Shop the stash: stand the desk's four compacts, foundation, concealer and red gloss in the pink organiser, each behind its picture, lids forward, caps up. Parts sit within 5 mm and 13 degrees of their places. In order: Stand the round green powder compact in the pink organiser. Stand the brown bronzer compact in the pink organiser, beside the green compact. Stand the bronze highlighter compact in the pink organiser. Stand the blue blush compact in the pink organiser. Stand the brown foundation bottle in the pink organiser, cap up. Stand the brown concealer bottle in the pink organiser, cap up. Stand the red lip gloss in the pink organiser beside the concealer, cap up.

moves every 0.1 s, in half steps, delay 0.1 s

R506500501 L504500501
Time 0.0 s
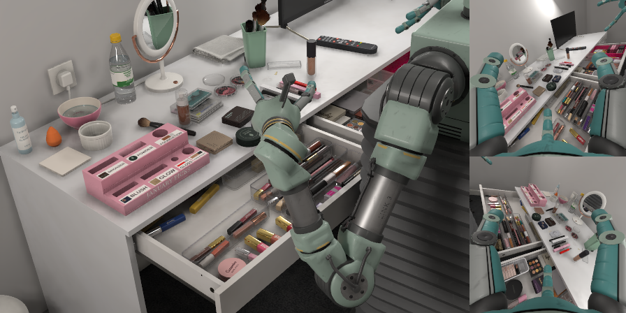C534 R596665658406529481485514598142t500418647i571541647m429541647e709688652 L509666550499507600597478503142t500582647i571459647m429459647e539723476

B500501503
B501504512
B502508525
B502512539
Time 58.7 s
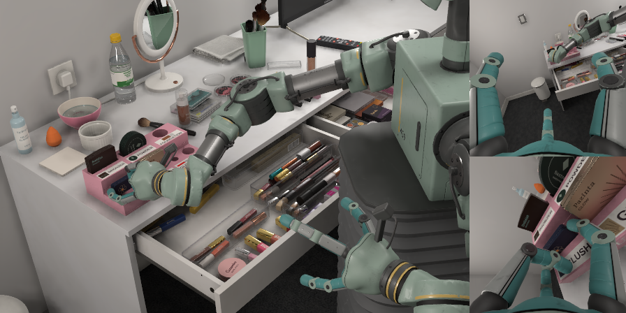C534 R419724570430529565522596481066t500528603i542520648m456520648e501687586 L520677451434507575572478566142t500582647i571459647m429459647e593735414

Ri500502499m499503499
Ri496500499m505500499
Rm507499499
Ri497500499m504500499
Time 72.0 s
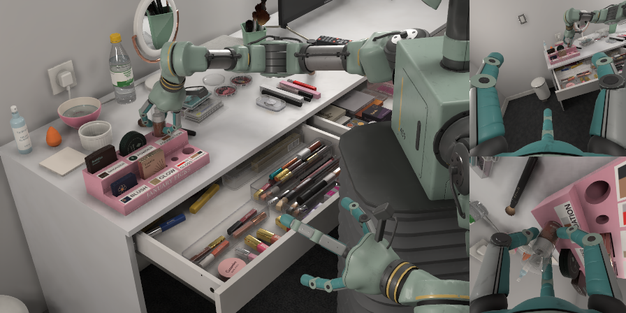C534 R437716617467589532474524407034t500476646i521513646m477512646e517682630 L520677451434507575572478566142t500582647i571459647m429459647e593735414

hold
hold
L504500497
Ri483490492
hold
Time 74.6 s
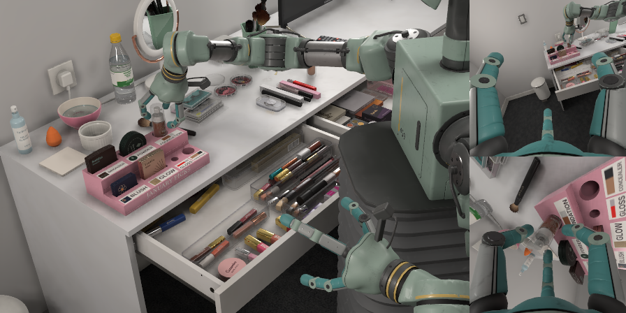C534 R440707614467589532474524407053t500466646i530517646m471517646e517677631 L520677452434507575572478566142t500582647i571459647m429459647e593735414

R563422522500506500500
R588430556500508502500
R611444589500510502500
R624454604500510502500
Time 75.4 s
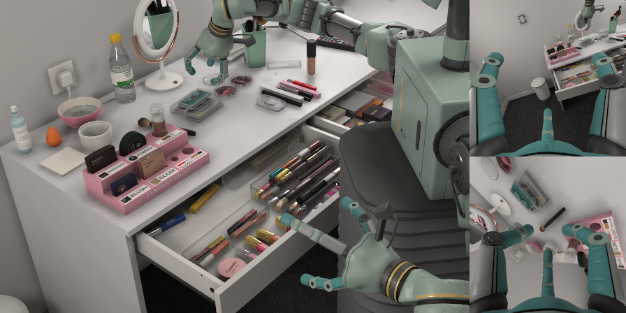C534 R472690638469588535465524409053t500466646i530517646m471517646e541662655 L520677452434507575572478566142t500582647i571459647m429459647e593735414

R636486612502508500500
R636490612500508500500
R634492613500508500500
R634496613500506500500
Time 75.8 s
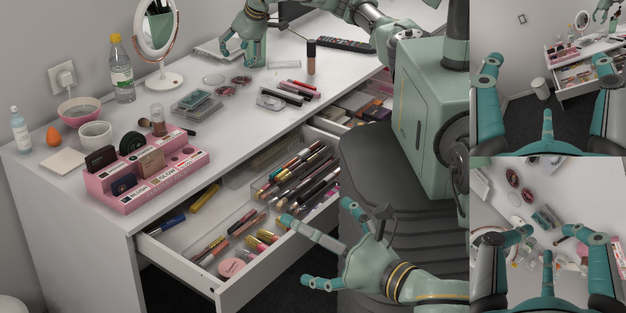C534 R494688658470588537461524411053t500466646i530517646m471517646e567660666 L520677452434507575572478566142t500582647i571459647m429459647e593735414

R634498613502506500500
R634502613502506502500
R634506613502508502500
R634510613500508502500e634504474
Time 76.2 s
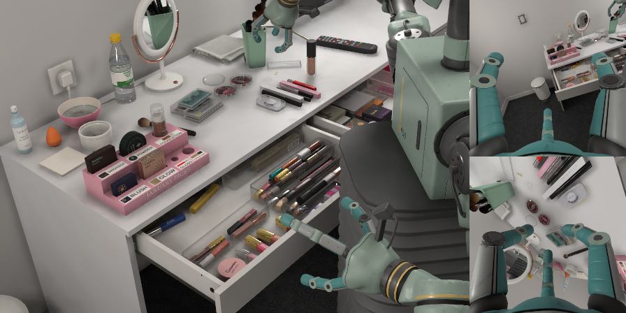C534 R516688677471588539458525413053t500466646i530517646m471517646e598654668 L520677452434507575572478566142t500582647i571459647m429459647e593735414

R634518613500508502500e614518470
R631524611500508502500e600532469
R626536606502510502500e582542470 Le487498498
R615544598502510502500e563548476
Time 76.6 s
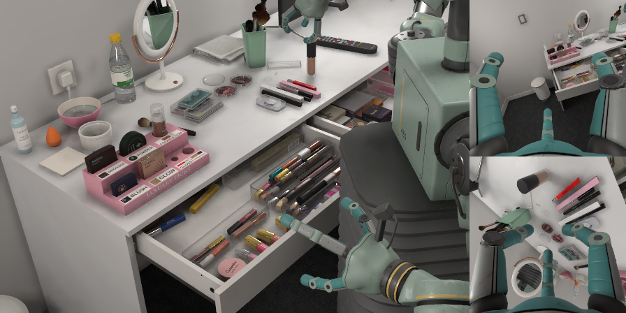C534 R538692697472587540454524415053t500466646i530517646m471517646e622655662 L520677452434507575572478566142t500582647i571459647m429459647e593735414

R580558578502508502500e532550486 Le492492502
R546570558502506500500e506544497
R515564536e483538507
R500552520
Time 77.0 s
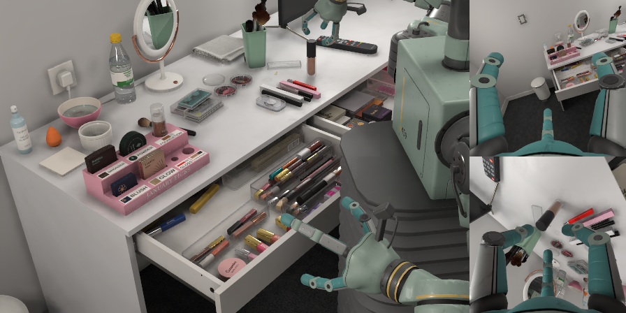C534 R551702710473587542450524417053t500466646i530517646m471517646e632663658 L521677452434507575572478566142t500582647i571459647m429459647e593735414

R496530509
hold
hold
hold
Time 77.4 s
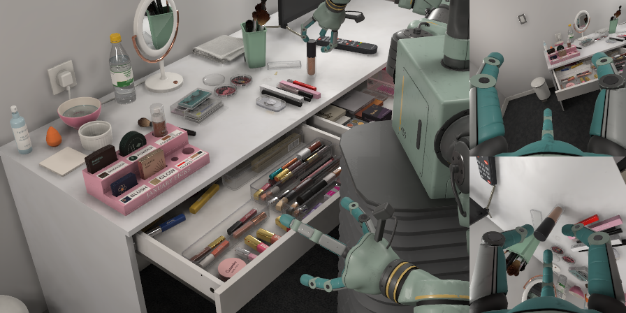C534 R550707712474587543449525418053t500466646i530517646m471517646e631666658 L520677452434507575572478566142t500582647i571459647m429459647e594734414

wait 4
R501498496
hold
hold
hold
R498510502
R494520509
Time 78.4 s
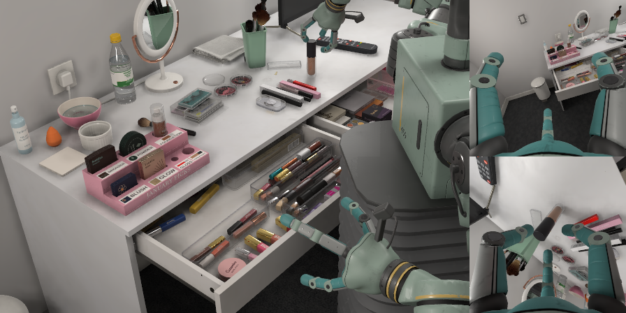C534 R550707712474587543449525418053t500466646i530517646m471517646e631666658 L520677452434507575572478566142t500582647i571459647m429459647e594734414

R490532514
R489534516
R489538516
R491538518
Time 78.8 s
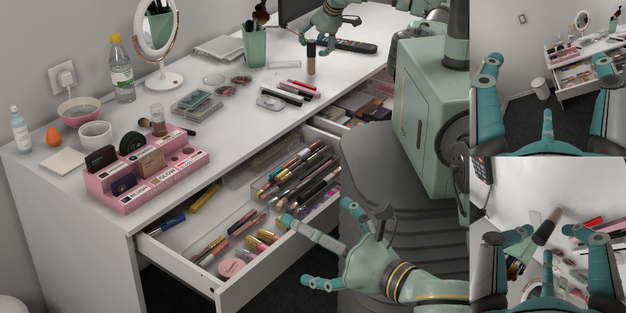C534 R548712714474587542449525417053t500466646i530517646m471517646e629667659 L520677452434507575572478566142t500582647i571459647m429459647e594734414

R491534516e470520512
R492530514
R495520507
hold
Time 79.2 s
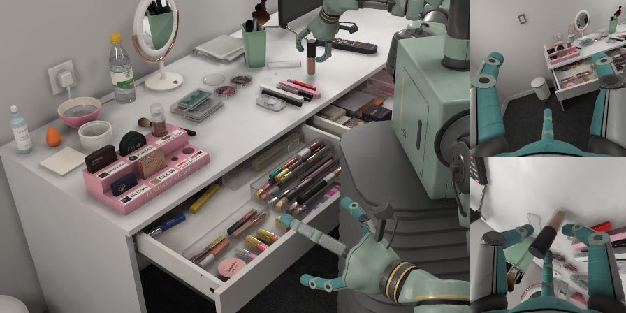C534 R546718717474587542449525417053t500466646i530517646m471517646e627670660 L520677452434507575572478566142t500582647i571459647m429459647e593734414

hold
hold
Rt500504500i497498500m503498500
Ri496498500
Rt500504500i496498500m504498500
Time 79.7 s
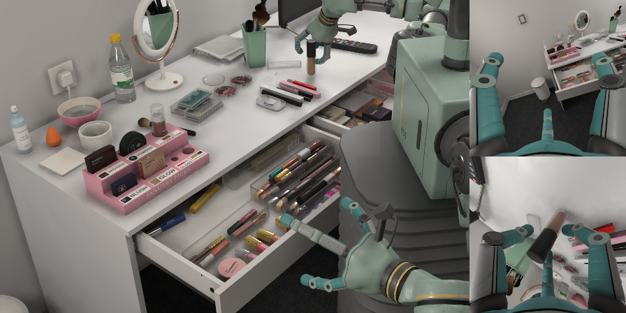C534 R546719718474587543449525418052t500466646i529517646m471517646e626670660 L520677452434507575572478566142t500582647i571459647m429459647e593734414

Rt500504500i496498500m503498500
Rt500504500i496498500m503498500
Rt500504500i496498500m503498500
Rt500504500i496498500m503498500
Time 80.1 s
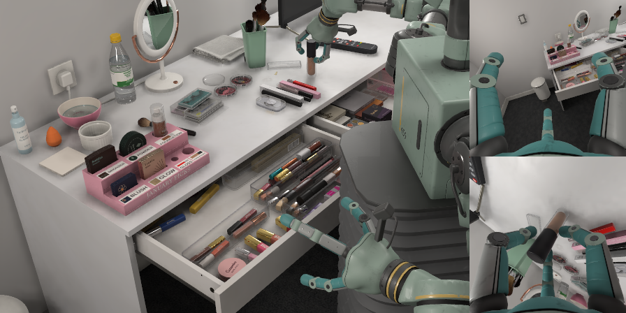C534 R546719718474587543449525418041t500472646i524514646m475515646e626670660 L520677452434507575572478566142t500582647i571459647m429459647e593734414

Rt500504500i496497500m503498500
Rt500504500i496497500m503498500
Rt500504500i496497500m503498500
Rt500499500i501500500m503498500
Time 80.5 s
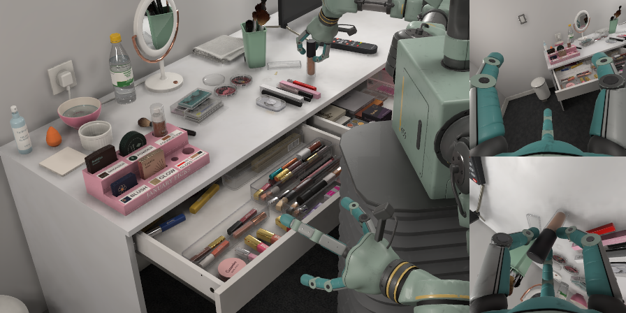C534 R546719718474587543449525418032t500476646i520512647m479512646e626670660 L520677452434507575572478566142t500582647i571459647m429459647e593734414

Rm504498500
Rt500504499i495497498m503498499
Rt500510497i488493495m509495496
Rt500510497i488493495m509495495
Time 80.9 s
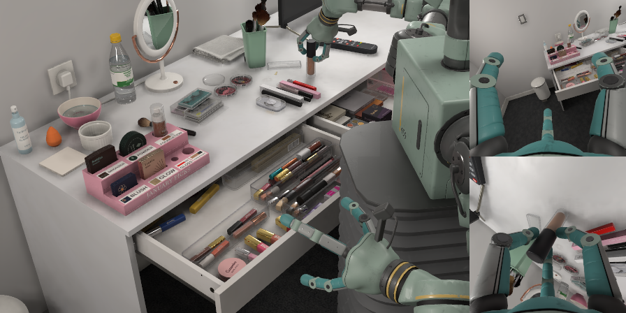C534 R546719718474587543449525418030t500476647i520512647m481511647e626670660 L520677452434507575572478566142t500582647i571459647m429459647e593734414

Rt500510496i488492494m512493494
Rt500510496i487492494m512493494
hold
hold
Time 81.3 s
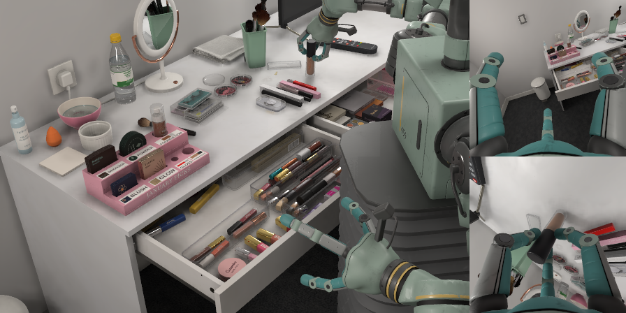C534 R546719718474587543449525418026t500478646i518511646m482511646e626670660 L520677452434507575572478566142t500582647i571459647m429459647e593734414

Ri488493494
R502490498
R501472496
R491452483500496500500
R472434463498492500500
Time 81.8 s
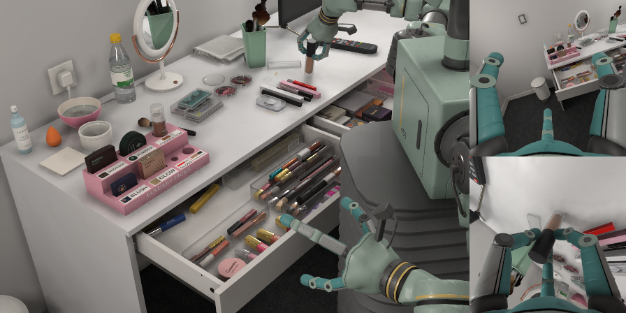C534 R546718718474587542449525418025t500479646i516510646m482511646e626670660 L520677452434507575572478566142t500582647i571459647m429459647e593734414

R449426435498486498500e463476517
R425426407498482498500t500512495i487493494m513491493e447474522
R408434383498482498500t500513494i486492493m515489492e430472528 Le487498496
R398442371498482498500t500515493i484491491m517488490e412468531
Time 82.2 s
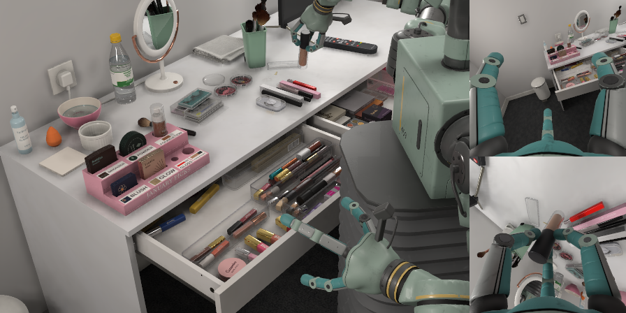C534 R539707709472587540455525414025t500479646i516510646m482511646e623665662 L520677452434507575572478566142t500582647i571459647m429459647e594734414

R395452366498484498500e400472531
R393456366500484498500e385476528 Le489496498
R392462364500484498500e372480523
R394468364498484498500e361488519
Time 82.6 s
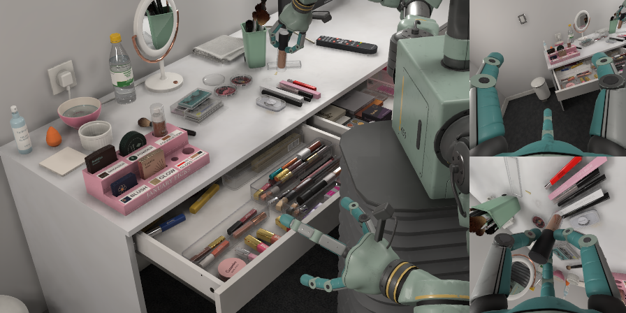C534 R521698688469588536464525410025t500479646i516510645m482511646e610660666 L520677452434507575572478566142t500582647i571459647m429459647e594734414

R392472362498486498500
R392474362498486498500
R392480362498486500500
R392484362498486500500
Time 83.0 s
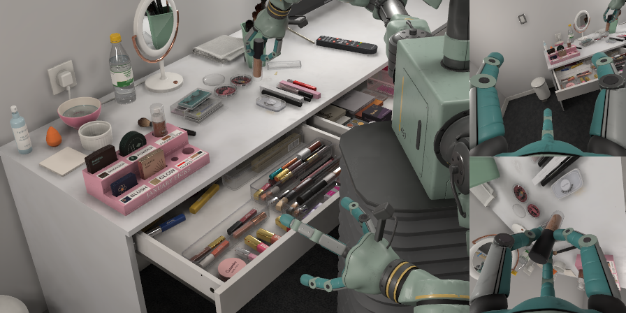C534 R502694666467588533472524407025t500479646i516510645m482511646e587659668 L520677452434507575572478566142t500582647i571459647m429459647e594734414

R392488360498486500500
R392492360500486500500
R392500360500484500500
R392510360500482500500
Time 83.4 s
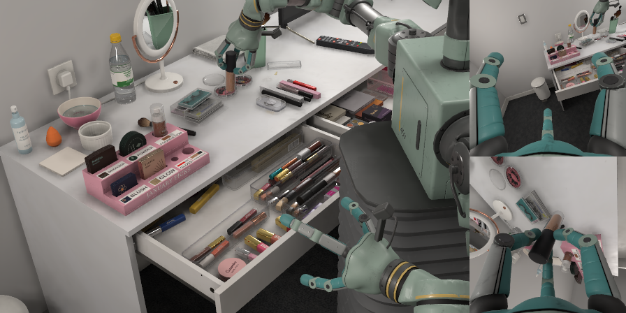C534 R483692643465589530480524405025t500479646i516510645m482511646e560659664 L520677452434507575572478566142t500582647i571459647m429459647e594734414

R394522364500482500500
R399536369500480500500
R413552386498482500500t499514493i485492492m517488490e400534428
R434566411498482500500
